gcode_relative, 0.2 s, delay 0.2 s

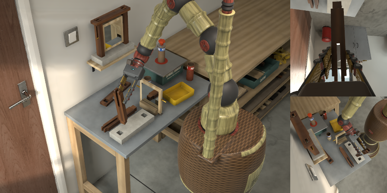R 502 123 242, -10 82 -57, -99 -13 -1, 39. Camera -521 1245 1485, 48 -61 -63, -79 -61 0

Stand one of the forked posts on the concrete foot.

G91 G1 X-1.5 Y2.3 Z-9.2 A2.1 B-0.1 C-2.9 S0.0
